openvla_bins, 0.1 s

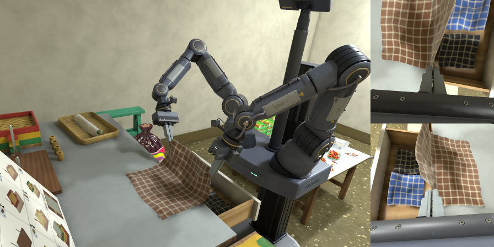R -65 68 1103, 22 93 -30, -76 -3 -65, 2. L 98 166 906, -39 82 41, 76 4 65, 2. Base. Camera 1390, 7 -92 -39

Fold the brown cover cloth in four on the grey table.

120 128 121 133 130 122 4 121 128 121 133 130 122 0 128 128 128
